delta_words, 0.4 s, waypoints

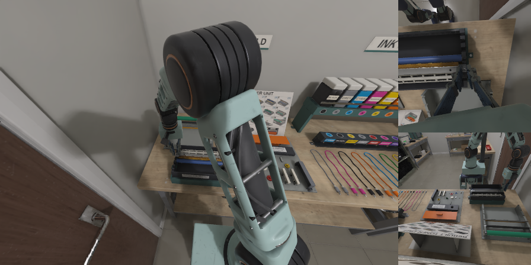R -120 553 419, 1 100 0, -99 1 -13, 15. Base. Camera 1561, 0 70 71, 100 0 0

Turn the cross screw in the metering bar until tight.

R up 15 away 1 ccw 55 B500500500
